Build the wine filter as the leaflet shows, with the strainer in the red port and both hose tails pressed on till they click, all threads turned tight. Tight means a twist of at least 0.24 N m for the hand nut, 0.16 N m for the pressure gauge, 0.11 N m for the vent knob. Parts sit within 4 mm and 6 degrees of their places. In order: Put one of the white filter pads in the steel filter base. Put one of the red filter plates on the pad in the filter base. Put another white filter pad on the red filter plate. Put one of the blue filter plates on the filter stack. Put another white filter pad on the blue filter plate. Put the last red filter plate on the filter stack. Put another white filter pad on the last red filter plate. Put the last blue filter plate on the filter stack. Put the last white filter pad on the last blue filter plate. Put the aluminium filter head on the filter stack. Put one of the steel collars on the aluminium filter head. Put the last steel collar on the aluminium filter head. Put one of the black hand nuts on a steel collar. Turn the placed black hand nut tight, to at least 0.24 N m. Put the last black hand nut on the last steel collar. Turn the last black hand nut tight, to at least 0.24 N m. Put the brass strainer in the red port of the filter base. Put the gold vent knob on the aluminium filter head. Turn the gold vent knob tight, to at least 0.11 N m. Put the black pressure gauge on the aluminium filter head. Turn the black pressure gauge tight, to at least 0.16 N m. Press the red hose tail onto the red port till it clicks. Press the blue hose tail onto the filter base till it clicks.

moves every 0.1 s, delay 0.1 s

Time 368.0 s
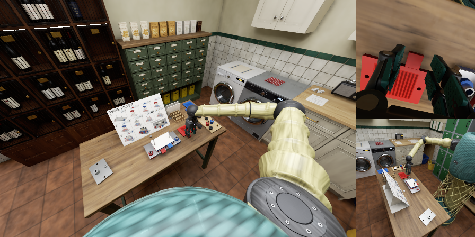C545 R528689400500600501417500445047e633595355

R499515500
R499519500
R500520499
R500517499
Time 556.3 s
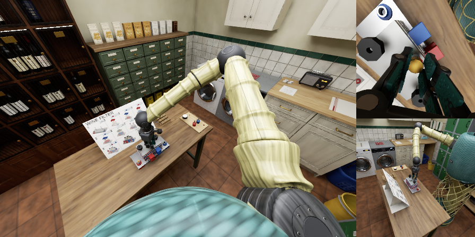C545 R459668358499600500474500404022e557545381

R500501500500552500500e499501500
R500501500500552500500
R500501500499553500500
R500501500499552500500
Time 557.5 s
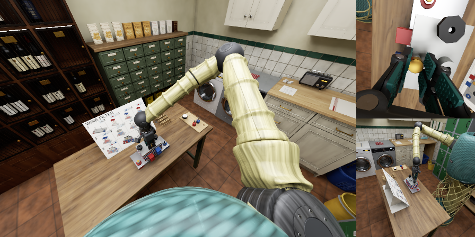C545 R458667358501600501447500585022e555543381

R499501500499552500500
R499501500500552500500
R499501500500552501500
R499501500500552501500
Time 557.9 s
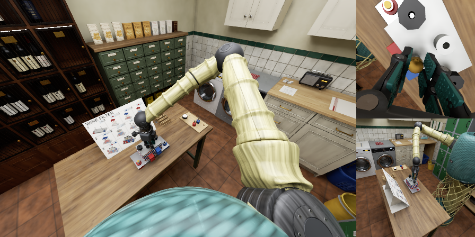C545 R458668358501600500521500598022e554543381

R499501500500552500500
R499501500500552500500
R499501500500552501500e502501500
R499501500500552501500
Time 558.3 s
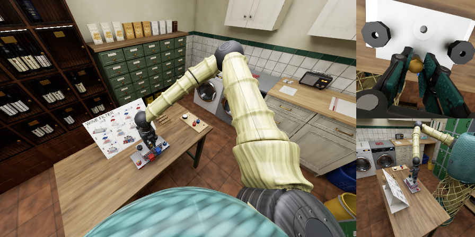C545 R458668358501600500584499555022e554541380

R500501500500552500500
R500502500500552500500
R500502500500552501500
R500502500500552500500
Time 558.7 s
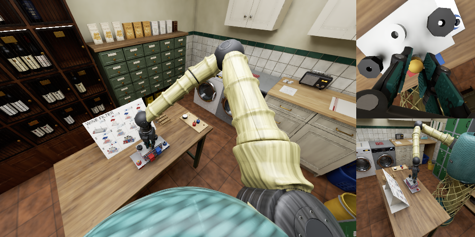C545 R459668359500600500598500481022e554540380

R500502500500552500500e499499500
R500502500500542500500
R500501500500522500500
hold
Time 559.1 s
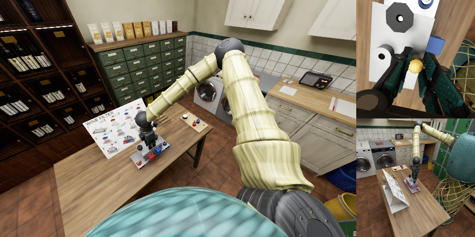C545 R459668358500600500561500421022e553539380

hold
R500502500500500500510
hold
hold
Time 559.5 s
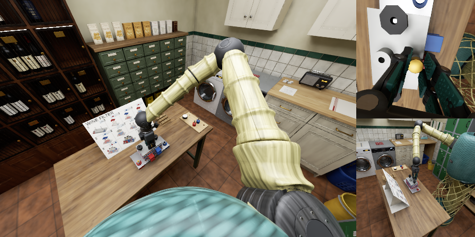C545 R459668358500600500556500417023e553539379

hold
R499499500500497500500
R499498500500480500500
R499498499500460500500
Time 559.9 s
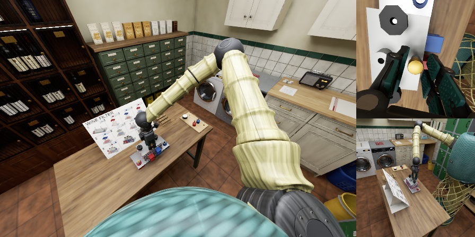C545 R459668359500600500558500418032e553539379

R500499499500450500500
R500500500501448500500
R500500500501448500500
R500499499500448500500
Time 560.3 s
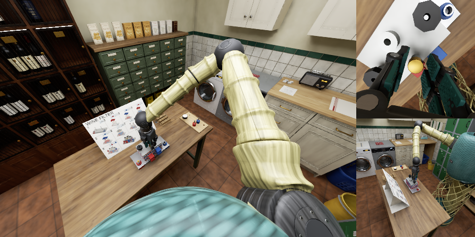C545 R458668358500600500596500472032e553540380

R500499500500448500500
R500500500500448500500e502506501
R500501500500447500500
R500501500500447500500
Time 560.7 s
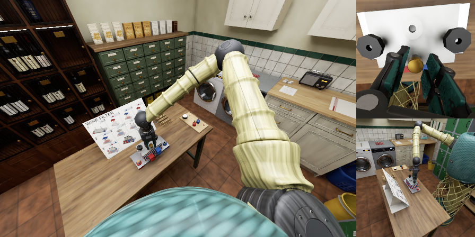C545 R458668358500600500588500547032e554541380

R499500500500448500500
R499499499500448500500
R500499499500448500500
R501500500500448500500
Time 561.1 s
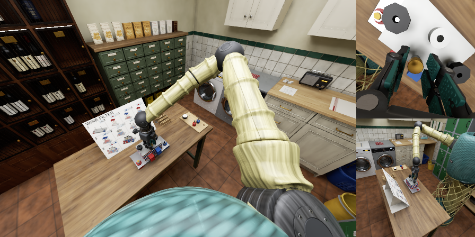C545 R458668358501600500529500596032e554542380

R500500500500448500500e502504501
R500500500500448500500
R500500500500448500500
R500500500500448500500
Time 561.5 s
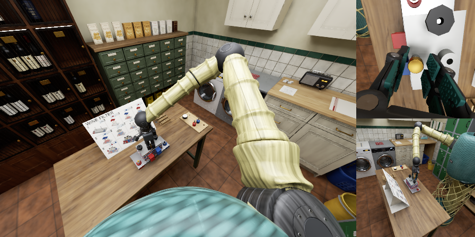C545 R459668358501600500454500589032e555543380

R499500499500448500500
R499500499500448500500
R500500500500448500500
R500499500500448500500e504504501
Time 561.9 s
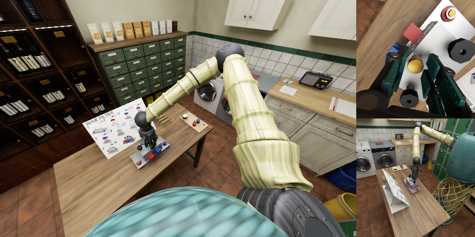C545 R458668358501600500405500531032e555544381

R500499500500448500500
R500500500500448500484
R500500500500463500500
R499500499500484500500
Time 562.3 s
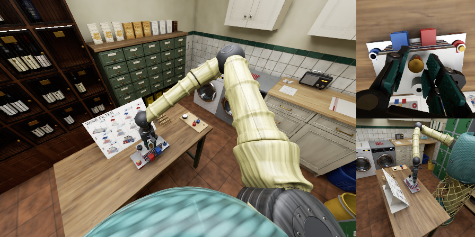C545 R458668358500600500411500455032e556545381

R500500500
hold
R500500500500516500500
R500500500500537500490
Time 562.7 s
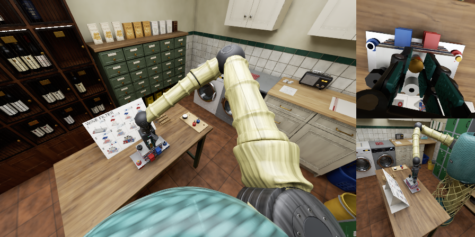C545 R458668358500600500418500443022e557545381

R500500500500548500500
R500500500500551500500e500500500
R500500500500552500500
R500500500500552500500
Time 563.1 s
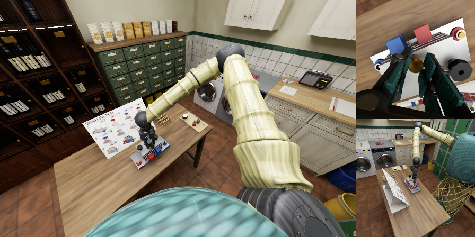C545 R459668358500600500400500503022e556544381

R500500500500552500500
R500500499500552500500e500500500
R500500499500552500500
R500500500500551500500
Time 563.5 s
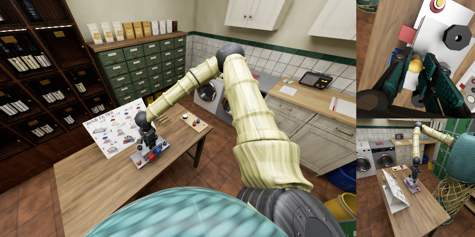C545 R459668358501600501431500572022e556543381

R500500500500551500500
R500500500500552500500e500500500
R500500500500552500500
R500500500500552500500
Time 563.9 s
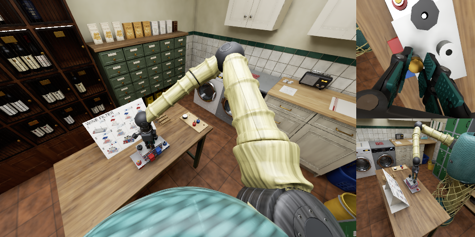C545 R459668359501600500500500600022e555543381

R499500500500552500500
R499500500500552500500
R499500500500551500500e500499500
R499500500500551500500
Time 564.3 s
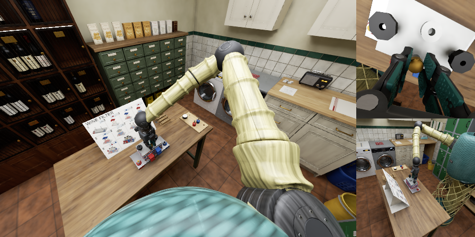C545 R458668358501600500570499572022e554541380

R500500500500552501500
R500500500500552501500
R499500500500551500500e500499500
R499500500500551500500
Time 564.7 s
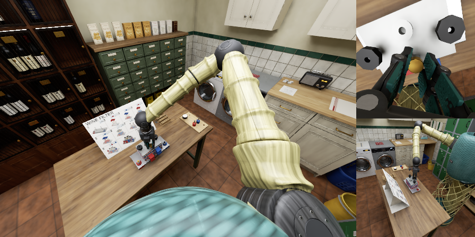C545 R459668358500600500600500503022e554540380

R499500500500552500500
R499500500500552500500
R500500500500540500500
R500500500500520500500
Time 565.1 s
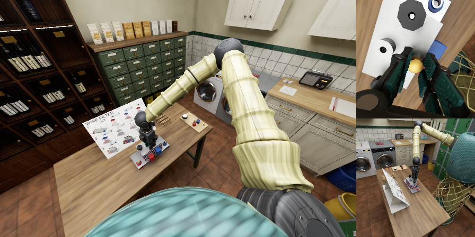C545 R458668358500600500574500433022e553539379

hold
hold
R500500500500500500510
hold
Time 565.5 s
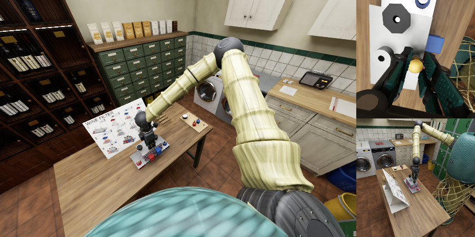C545 R458668358500600500561500421022e552539379

hold
hold
R499500499500496500500
R499500499500478500500
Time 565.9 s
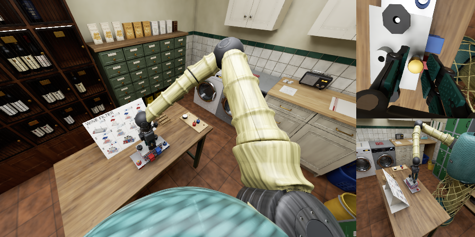C545 R459668358500600500561500421032e552539379

R500500500500459500500
R500500500500450500500e505506502
R500500500500448500500
R500500500500447500500
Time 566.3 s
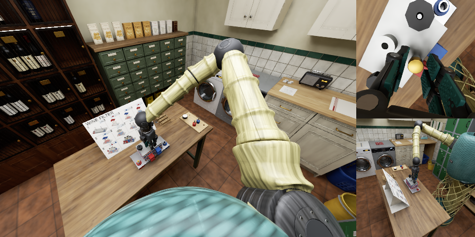C545 R459668358500600500592500460032e553540380

R499500500500448500500
R499500499500448500500
R500500499500448500500
R500500500500448500500
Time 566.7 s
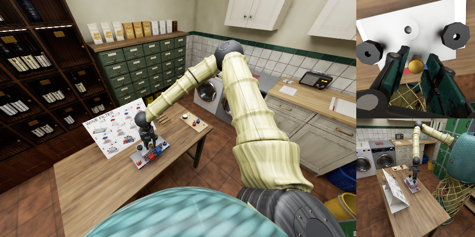C545 R458668358501600500593499536032e554541380

R500500500500448501500
R500500500500448500500e506505502
R500499499500448500500
R500499500500447500500
